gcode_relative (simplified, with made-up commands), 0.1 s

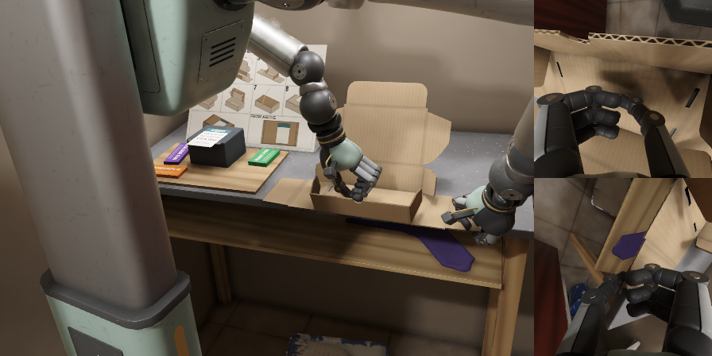R 424 -427 -4, 49 27 -83, 58 61 54, 0, tips 0 0 145, 23 11 109, 0 11 108, -23 11 108. L 438 -169 17, 13 -32 -94, -8 94 -33, 0, tips 0 -1 143, 23 -11 108, 0 -12 108, -23 -11 108. Base. Camera -510 -555 594, 75 49 -45, 51 -86 -9

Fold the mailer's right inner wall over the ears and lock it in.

T1 G91 G1 X-0.3 Y0.5 Z6.6
T2 G91 G1 X0.0 Y0.0 Z0.0 A0.0 B0.0 C0.0 S20.0
